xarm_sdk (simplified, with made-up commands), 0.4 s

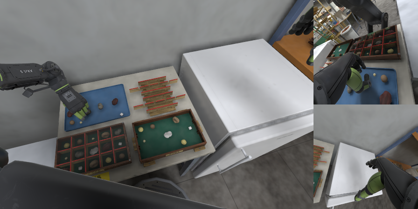R 471 -259 443, 0 0 -100, 100 0 0, 96, tips 15 -12 123, 21 106 124, 4 106 125, -13 107 122, -28 104 102. L 351 428 51, -9 0 -100, 48 88 -5, 8, tips 17 -31 106, 18 -63 108, 6 -43 74, -10 -40 66, -21 -39 59. Base. Head 12 56. Camera 93 15 658, 54 11 -83, 20 -98 0
right.set_servo_cartesian([471.4, -258.5, 442.8, -179.9, 0.0, 90.0])
right.set_gripper_position(850)
right.move_thumb(14.9, -12.0, 123.1)
right.move_index(21.1, 105.6, 124.2)
right.move_middle(3.9, 106.3, 125.3)
right.move_ring(-12.6, 106.7, 121.6)
right.move_little(-28.2, 104.4, 102.2)
left.set_servo_cartesian([351.0, 428.3, 51.0, -177.3, -4.5, 151.1])
left.set_gripper_position(70)
left.move_thumb(17.5, -30.5, 106.1)
left.move_index(17.7, -63.5, 107.7)
left.move_middle(6.4, -43.3, 74.1)
left.move_ring(-9.6, -39.8, 66.1)
left.move_little(-21.2, -39.0, 59.1)
base.move(0.0, 0.0, 0.0)
head.move(11.7, 56.1)

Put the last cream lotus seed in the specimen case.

right.set_servo_cartesian([471.3, -258.4, 442.8, -179.9, 0.0, 90.0])
left.set_servo_cartesian([348.3, 428.3, 42.8, -177.3, -2.4, 135.4])
left.move_thumb(17.5, -30.9, 106.0)
left.move_index(17.5, -63.0, 107.4)
left.move_middle(5.7, -43.5, 74.4)
left.move_ring(-9.7, -39.8, 66.1)
left.move_little(-21.1, -39.0, 59.7)
base.move(0.1, 0.2, 0.0)
